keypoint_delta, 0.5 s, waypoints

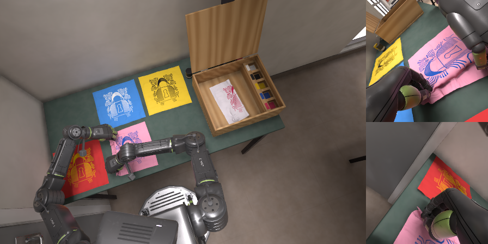R -366 1181 152, -1 100 1, -94 -1 -33, 0, tips 16 50 118, 21 55 124, 4 46 123, -13 51 121, -27 53 109. L -421 1171 308, 0 100 0, -95 0 -31, 0, tips 15 -58 121, 22 -66 126, 3 -62 124, -13 -59 121, -27 -60 109. Base. Camera 1194, -3 95 32, 100 3 0

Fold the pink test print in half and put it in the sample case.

R500503499502501501502501501t503516492i499484494m501494497r500497500l500497500 L500500500t504476486i497522493m501507497r500499500l500500500 B500500500
